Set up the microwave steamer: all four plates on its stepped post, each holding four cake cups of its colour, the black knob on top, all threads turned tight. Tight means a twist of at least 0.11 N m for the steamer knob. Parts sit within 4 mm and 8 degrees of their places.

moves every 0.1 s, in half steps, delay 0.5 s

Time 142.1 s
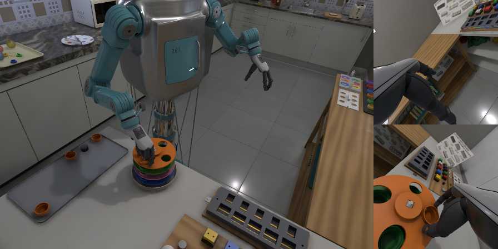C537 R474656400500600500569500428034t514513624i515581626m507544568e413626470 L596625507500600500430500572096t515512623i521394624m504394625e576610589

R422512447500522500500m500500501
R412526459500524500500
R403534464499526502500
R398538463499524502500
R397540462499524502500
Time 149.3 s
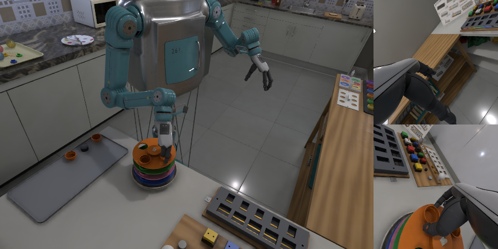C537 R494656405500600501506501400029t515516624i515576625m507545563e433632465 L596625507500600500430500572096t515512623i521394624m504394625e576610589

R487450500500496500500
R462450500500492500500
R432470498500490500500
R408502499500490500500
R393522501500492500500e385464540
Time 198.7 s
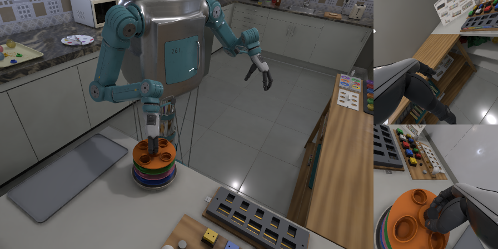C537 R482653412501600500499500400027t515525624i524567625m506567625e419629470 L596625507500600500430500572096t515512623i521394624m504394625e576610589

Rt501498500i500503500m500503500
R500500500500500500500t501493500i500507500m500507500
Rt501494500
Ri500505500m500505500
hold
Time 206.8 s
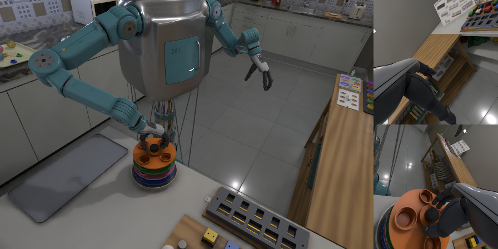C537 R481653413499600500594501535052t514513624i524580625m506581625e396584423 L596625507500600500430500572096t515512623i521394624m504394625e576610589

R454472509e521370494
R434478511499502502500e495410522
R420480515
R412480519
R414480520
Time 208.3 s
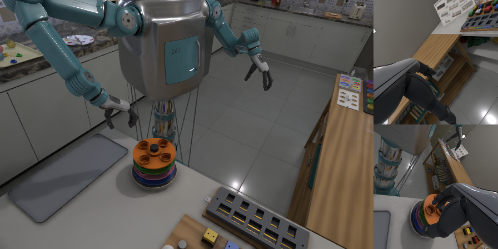C537 R450634420499600500594500535052t515513624i524580625m506581625e389532431 L596625507500600500430500572096t515512623i521394624m504394625e576610589

hold
hold
hold
hold
hold
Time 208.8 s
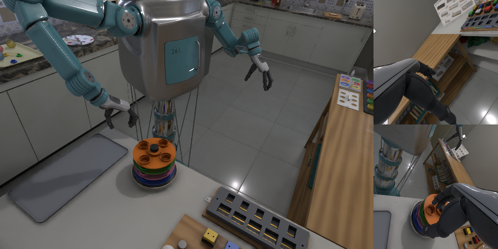C537 R450634420499600500594501535052t515513624i524580625m506581625e389532431 L596625507500600500430500572096t515512623i521394624m504394625e576610589

hold
hold
hold
hold
hold
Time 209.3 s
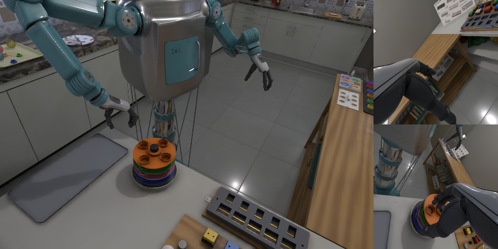C537 R450634420499600500594501535052t515513624i524580625m506581625e389532431 L596625507500600500430500572096t515512623i521394624m504394625e576610589

done
